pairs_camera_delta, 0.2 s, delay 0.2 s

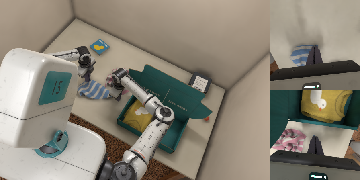R -100 50 1255, -11 47 88, -48 75 -46, 2. L -295 -67 1318, -11 47 88, 49 -74 46, 3. Base. Camera 1179, 11 -47 -88

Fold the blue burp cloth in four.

R: position x=+0 y=-1 z=+0 grip=-1 | L: position x=+2 y=+0 z=+4 rotation rx=-0.9 ry=-0.7 rz=+0.3 grip=+20 | base forward=+0 left=+0 turn_left=+0.0
